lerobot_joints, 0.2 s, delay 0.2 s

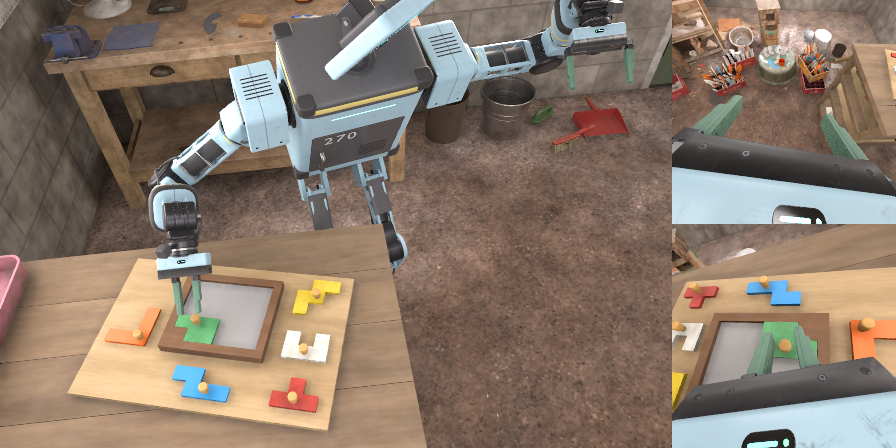R joints 9 52 34 125 -135 70 22, 465 -531 90, 75 -16 -64, -22 -98 -1, 28. L joints 7 78 77 114 -79 93 -6, 386 496 370, 75 -23 -62, -39 -91 -13, 110. Torso joints 393. Base. Camera 1222 -361 1078, -66 16 -74, 31 95 -6
{"right_j1.pos": 9.4, "right_j2.pos": 52.3, "right_j3.pos": 33.6, "right_j4.pos": 124.8, "right_j5.pos": -135.0, "right_j6.pos": 70.3, "right_j7.pos": 22.5, "right_grip.pos": 26, "left_j1.pos": 6.5, "left_j2.pos": 78.4, "left_j3.pos": 76.7, "left_j4.pos": 114.4, "left_j5.pos": -78.5, "left_j6.pos": 92.7, "left_j7.pos": -6.2, "left_grip.pos": 100, "t1.pos": 393.0, "forward.pos": 0.0, "left.pos": 0.0, "turn_left.pos": 0.0}

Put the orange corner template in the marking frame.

{"right_j1.pos": 6.6, "right_j2.pos": 53.2, "right_j3.pos": 47.2, "right_j4.pos": 119.9, "right_j5.pos": -126.8, "right_j6.pos": 76.2, "right_j7.pos": 15.6, "right_grip.pos": 35, "left_j1.pos": 6.5, "left_j2.pos": 78.4, "left_j3.pos": 76.7, "left_j4.pos": 114.4, "left_j5.pos": -78.5, "left_j6.pos": 92.6, "left_j7.pos": -6.2, "left_grip.pos": 100, "t1.pos": 393.0, "forward.pos": -0.1, "left.pos": -0.2, "turn_left.pos": 0.0}
